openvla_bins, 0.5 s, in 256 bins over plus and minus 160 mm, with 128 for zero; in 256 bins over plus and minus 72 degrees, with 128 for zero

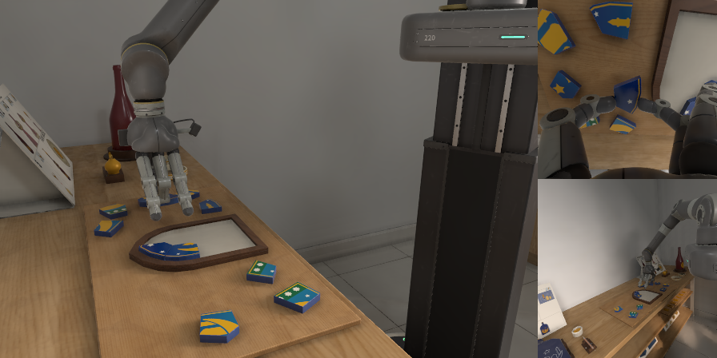R -232 40 919, 3 96 29, 43 25 -87, 32, tips 0 -30 158, 30 120 161, 0 26 160, -30 123 158. Camera 387, -1 -95 -31

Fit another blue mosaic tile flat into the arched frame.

136 139 94 129 216 156 30 128 128 128 128 128 128 128 128 128 128 128 128
